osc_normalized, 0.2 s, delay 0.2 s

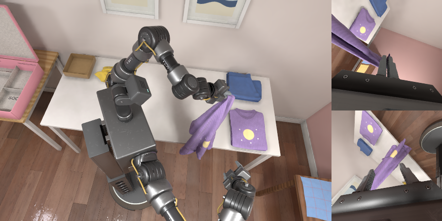R 440 -367 1363, 35 54 -77, -78 -29 -55, 70. L 533 -68 1528, 81 -3 -58, 58 7 81, 5. Base. Camera 30 -454 2344, 21 44 -88, 93 -37 4

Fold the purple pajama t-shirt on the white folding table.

[0.002, -0.001, -0.001, 0.000, 0.000, 0.000, -0.28, 0.002, -0.002, -0.001, 0.000, 0.000, 0.000, 1.00, 0.135, 0.000, 0.000]
